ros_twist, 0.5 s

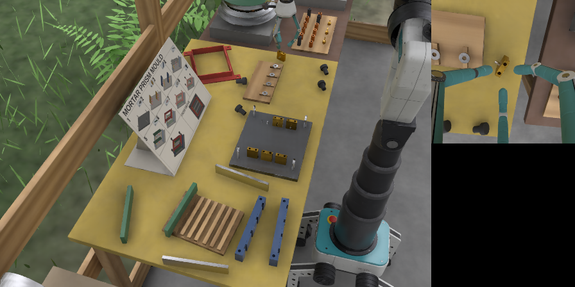R 433 -513 84, 0 0 -100, -42 -91 0, 39, tips 0 -26 200, 23 13 199, -23 13 200. Base. Camera 227 1022 1166, 22 -63 -74, -96 -28 -4

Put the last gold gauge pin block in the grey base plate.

twist: {linear: {x: -0.001, y: 0.000, z: -0.070}, angular: {x: 0.00, y: 0.00, z: -0.01}}
gripper: {position: 0.040}
thumb: {thumb_x: 0.000, thumb_y: 0.000, thumb_z: 0.000}
index: {index_x: 0.000, index_y: 0.000, index_z: 0.000}
middle: {middle_x: 0.000, middle_y: 0.000, middle_z: 0.000}
cmd_vel: {linear: {x: 0.000, y: 0.000}, angular: {z: 0.000}}
